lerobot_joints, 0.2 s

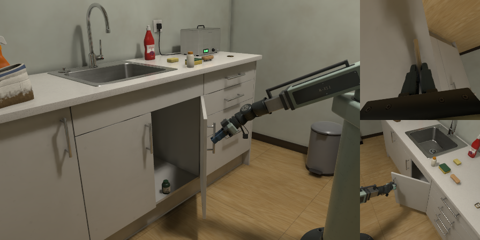R joints 31 63 8 59 56 -30 -74, 653 -252 436, 77 3 -64, -4 100 0, 12. Camera 859 1131 1051, -2 -94 -34, -100 3 -2
{"j1.pos": 30.7, "j2.pos": 63.2, "j3.pos": 8.2, "j4.pos": 59.2, "j5.pos": 56.0, "j6.pos": -30.1, "j7.pos": -74.5, "grip.pos": 12}

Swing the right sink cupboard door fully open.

{"j1.pos": 37.3, "j2.pos": 61.8, "j3.pos": 2.9, "j4.pos": 38.4, "j5.pos": 59.6, "j6.pos": -40.1, "j7.pos": -87.3, "grip.pos": 0}
